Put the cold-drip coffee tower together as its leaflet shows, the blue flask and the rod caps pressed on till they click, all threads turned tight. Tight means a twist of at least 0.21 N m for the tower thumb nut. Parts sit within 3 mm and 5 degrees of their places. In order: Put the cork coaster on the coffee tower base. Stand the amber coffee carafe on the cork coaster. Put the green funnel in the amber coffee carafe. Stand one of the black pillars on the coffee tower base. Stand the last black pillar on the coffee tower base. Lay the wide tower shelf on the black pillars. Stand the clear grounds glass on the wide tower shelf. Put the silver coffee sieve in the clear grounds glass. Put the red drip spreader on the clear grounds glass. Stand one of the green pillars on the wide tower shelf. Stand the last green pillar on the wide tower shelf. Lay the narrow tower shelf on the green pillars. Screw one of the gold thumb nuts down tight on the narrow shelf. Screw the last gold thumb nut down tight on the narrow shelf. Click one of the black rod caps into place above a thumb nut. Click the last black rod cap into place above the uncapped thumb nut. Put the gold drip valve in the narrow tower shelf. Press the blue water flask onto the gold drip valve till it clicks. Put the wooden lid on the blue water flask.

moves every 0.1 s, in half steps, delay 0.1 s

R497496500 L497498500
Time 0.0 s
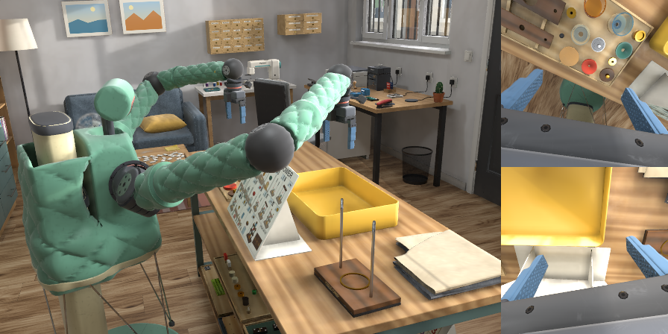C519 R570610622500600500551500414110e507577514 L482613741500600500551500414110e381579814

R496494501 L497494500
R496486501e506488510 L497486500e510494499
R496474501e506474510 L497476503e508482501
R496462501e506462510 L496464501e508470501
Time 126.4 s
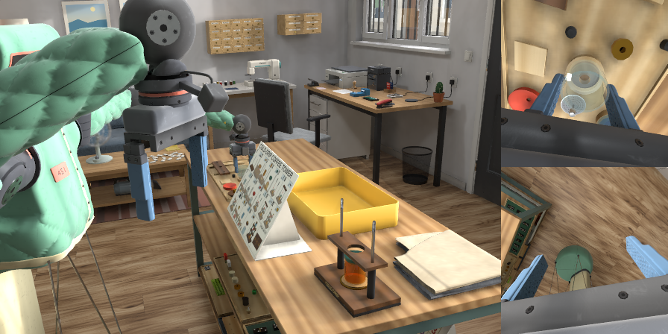C519 R473559393500600500455500411110e363560365 L487672750500600500595500532057e364585754

hold
hold
hold
hold
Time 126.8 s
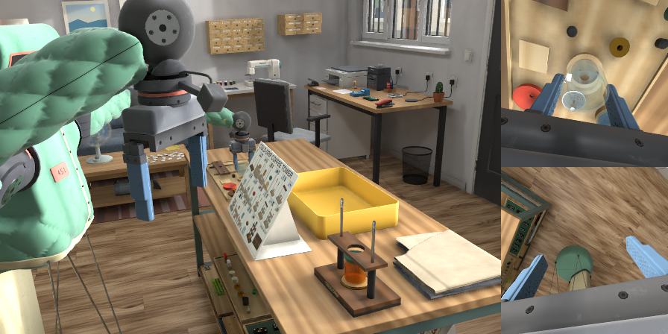C519 R473559393500600500455500411110e363560365 L487671750500600500595500532057e364585754

L501472489
L506446476
L513426457
L519416442e523490499
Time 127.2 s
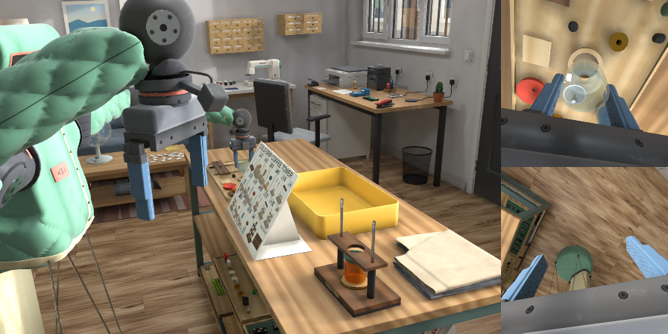C519 R473559393500600500455500411110e363560365 L488664747500600500595500532057e364584754

L521412432e530490498
L523414431e537492497
L521418429500502500500e541494496
L521412429500504500500e545490494
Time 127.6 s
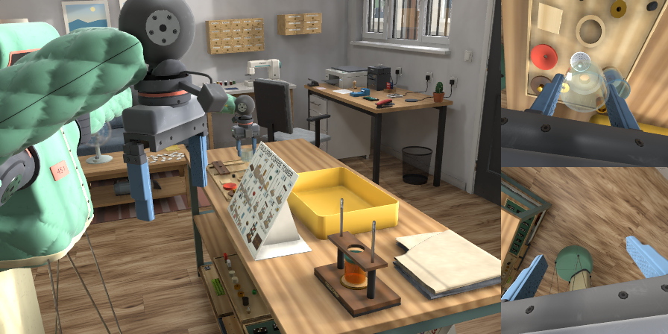C519 R473559393500600500455500411110e363559365 L493646732500600500595500532057e369582753

Re508492504 L523412431e548488491
L523414431498502501500
L523412431498504501500
L523410428500504500500
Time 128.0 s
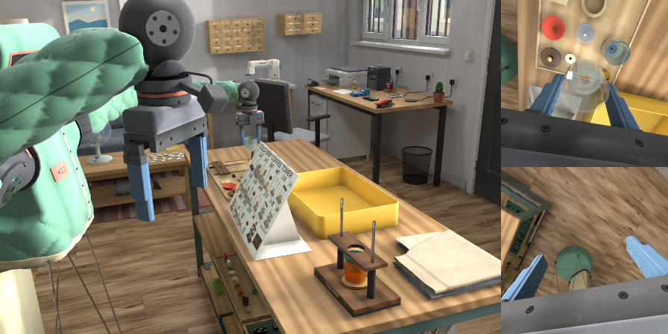C519 R473559393500600500455500411110e363559365 L498628718500600500596500530057e378579752

L521414429500504500500
L521414429
L524422427500504500500
L526434420500504500500e573472475
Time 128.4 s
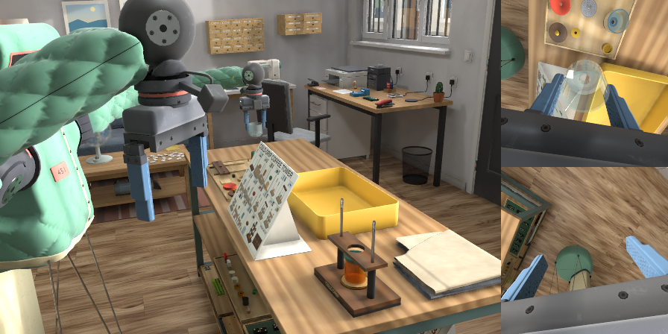C519 R473559393500600500455500411110e363559365 L504610702500600500596500527057e389576749

L530458409500504500500
L531478400500504500500
L533494396500504500500
L535496396499504498500
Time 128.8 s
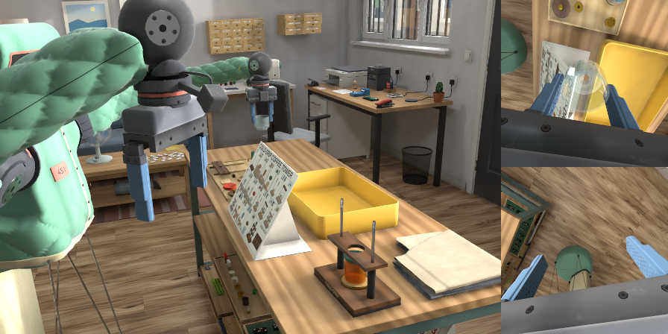C519 R473559393500600500455500411110e363559365 L510603682499600501597500524057e405572743

L535498396499506498500e582484457
L532498399
L531494400500504500500
L533496396500506500500
